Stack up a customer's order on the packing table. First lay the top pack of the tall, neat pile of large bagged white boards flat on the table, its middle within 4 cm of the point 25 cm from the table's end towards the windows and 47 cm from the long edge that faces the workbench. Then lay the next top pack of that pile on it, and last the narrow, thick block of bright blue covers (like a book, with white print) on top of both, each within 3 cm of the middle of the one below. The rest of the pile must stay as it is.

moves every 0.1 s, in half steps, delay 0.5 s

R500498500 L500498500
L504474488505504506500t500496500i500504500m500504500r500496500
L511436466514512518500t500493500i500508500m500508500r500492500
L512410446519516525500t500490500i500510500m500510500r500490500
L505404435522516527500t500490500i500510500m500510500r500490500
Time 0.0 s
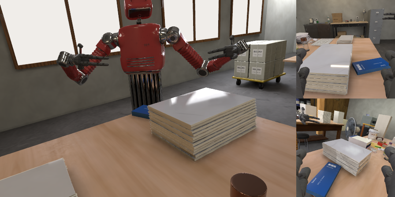C518 R434527523594507465467479408126t518426647i518574647m482574647r482426647e368562614 L604536542425507434435507576126t518574647i518426647m482426647r482574647e603572636

L494412429524510528500t500491500i500510500m500510500r500490500
L486416421525506530500t500493500i500510500m500510500r500490500
L481434414524500528500t500495500i500504500m500504500r500496500
L476448410522494530500t500495500i500504500m500504500r500496500e520458458
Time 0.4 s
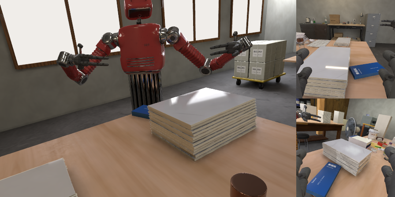C518 R434527523594507465467479408126t518426647i518574647m482574647r482426647e369562614 L606528538421505439439497579120t518569647i518432647m482432647r482568647e608569632

L471464407521488532500t500501500i500507500m500507500r500493500
R500496503 L471482407520484530500t500490501i500524499m500524499r500476499
L473498411515480529500t500501500i500501500m500501500r500499500
L475510412514476531500t500500499i500496500m500496500r500504500
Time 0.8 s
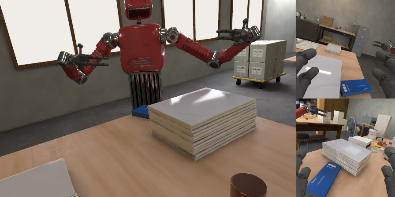C518 R434527523594507465467479408126t518426647i518574647m482574647r482426647e368562614 L604511522416498446448472581097t518557647i518444647m482444647r482556647e619555617

L477522419512474530500t500503499i500488500m500488500r500512500
L479528423511472529500
L481534430508470526500t500499500
L483536437508470526500
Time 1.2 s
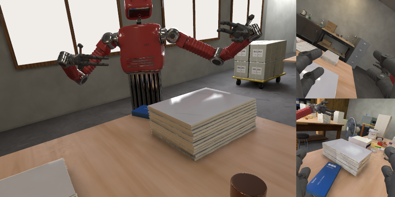C518 R434527523594507465467479408126t518426647i518574647m482574647r482426647e368562614 L599504503422489438451449571077t518551648i518458647m482458647r482542647e622548609

L484536442508470526500e482524494
L484538445506470528500e485520493
L484538449506468525500e488514493
L484536452506468525500e496500489
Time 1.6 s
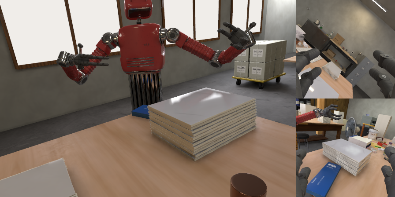C518 R434527523594507465467479408126t518426647i518574647m482574647r482426647e368562614 L595509485437481424452433557090t518554647i518448647m482448647r482552647e619552604

L483532457506470525500
L483536459509470525500
L484534462510470523500
L484532465512470524500
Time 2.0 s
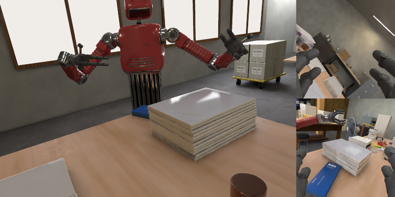C518 R434527523594507465467479408126t518426647i518574647m482574647r482426647e368562614 L592517472459475412455422543090t518553647i518447647m482447647r482553647e615556602

L485532468513470525500
L483532469514472524500
L479530471517472523500
L476528472518474522500
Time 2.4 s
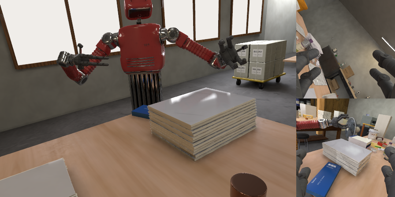C518 R434527523594507465467479408126t518426647i518574647m482574647r482426647e368562614 L589524462483475405462413530090t518553647i518447647m482447647r482553647e616553599

L474526475520476523500
L473526476523476523500
L473522479524476521500
L472518481524476521500
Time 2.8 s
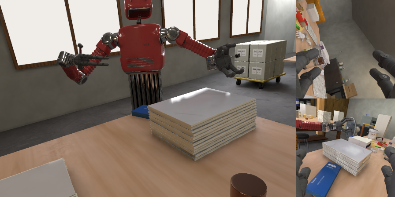C518 R434527523594507465467479408126t518426647i518574647m482574647r482426647e368562614 L587532455507483402473405515090t518553647i518447647m482447647r482553647e616547590

L472516484527478521500
L470512487527480521500
L470508490528482519500
L472504491528484519500
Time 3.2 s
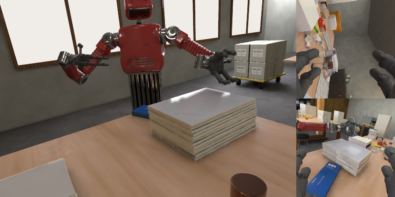C518 R434527523594507465467479408126t518426647i518574647m482574647r482426647e368562614 L582538450526500403488401497090t518553647i518447647m482447647r482553647e607551579

L475498493530484520500
L477496497532484520500
L476492502532486520500
L478486506531488519500
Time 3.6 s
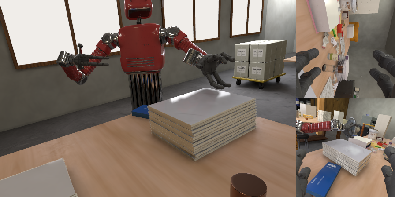C518 R434527523594507465467479408126t518426647i518574647m482574647r482426647e368562614 L576543446539523411505403478090t518553647i518447647m482447647r482553647e595552568

L481482508531490522500
L484478511531490522500
L487480510523492516500
L492488507512496507500
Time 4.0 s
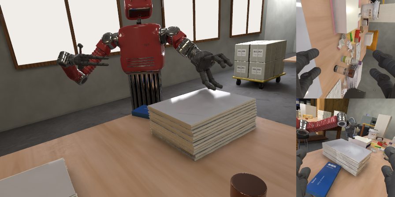C518 R434527523594507465467479408126t518426647i518574647m482574647r482426647e368562614 L571544445543547423522412458090t518553647i518447647m482447647r482553647e584548558

hold
hold
hold
hold
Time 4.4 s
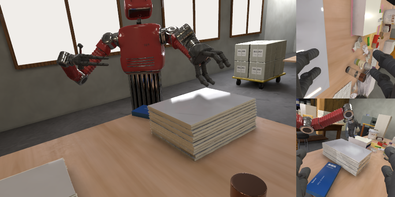C518 R434527523594507465467479408126t518426647i518574647m482574647r482426647e368562614 L567541447540569439538427443090t518553647i518447647m482447647r482553647e575541549

hold
L502494504
L502492504
hold
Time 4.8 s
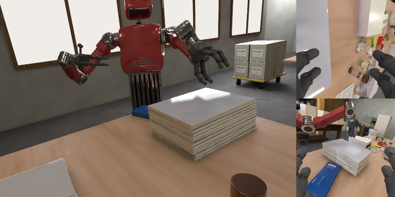C518 R434527523594507465467479408126t518426647i518574647m482574647r482426647e368562614 L566541448539571442539430441090t518553647i518447647m482447647r482553647e573538547

hold
hold
L516510479498500499500t500502500i500498500m500498500r500502500
L530522458t500505500i500495500m500495500r500505500
